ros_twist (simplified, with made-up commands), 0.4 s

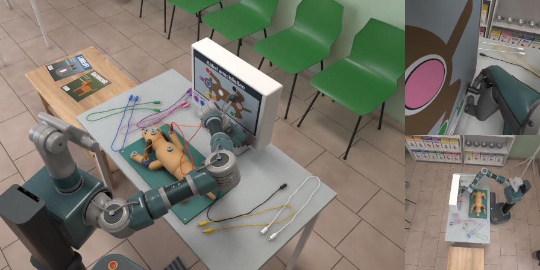R 670 -281 114, 55 -1 -84, -29 -94 -18, 10, tips 17 29 107, 17 64 108, 7 43 72, -10 41 63, -22 39 57. Base. Camera -259 -639 1209, 58 34 -74, 51 -86 0

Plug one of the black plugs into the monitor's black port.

twist: {linear: {x: -0.091, y: -0.003, z: 0.117}, angular: {x: -0.03, y: 0.02, z: -0.02}}
gripper: {position: 0.009}
thumb: {thumb_x: 0.000, thumb_y: 0.000, thumb_z: 0.000}
index: {index_x: 0.001, index_y: 0.001, index_z: 0.000}
middle: {middle_x: -0.001, middle_y: 0.001, middle_z: 0.004}
ring: {ring_x: 0.000, ring_y: 0.000, ring_z: 0.004}
little: {little_x: 0.000, little_y: 0.000, little_z: 0.000}
cmd_vel: {linear: {x: 0.000, y: 0.000}, angular: {z: 0.000}}
